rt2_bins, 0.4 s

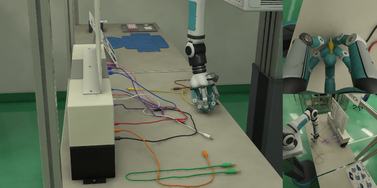R 331 309 24, -15 31 -94, 85 -44 -28, 24, tips 0 -25 147, 24 -8 146, 10 9 144, 13 -17 93, -7 -3 141. Base. Camera 815 1959 716, -12 -93 -35, -99 12 0

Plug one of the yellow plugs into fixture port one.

0 128 129 121 129 127 128 241 128 128 128 128 128 128 128 128 128 128 128 128 128 128 128 128 128 128
